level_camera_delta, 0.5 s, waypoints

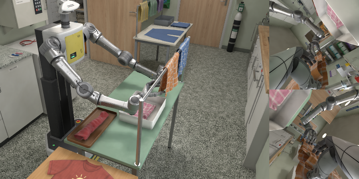R 208 781 1329, 98 -11 17, -19 -18 97, 60, tips 12 13 134, 25 89 135, 7 89 136, -12 89 131. L 277 801 1482, 55 -12 -83, 83 18 52, 59, tips 12 -13 134, 25 -88 135, 7 -89 136, -12 -89 132. Base. Camera 1847, 2 51 86, 100 -4 0

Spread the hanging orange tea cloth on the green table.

R499500501500500500499t500500500i500500500m500500500r500500500 L499500500500500500501t500500500i500500500m500499500r500500500 B500500500
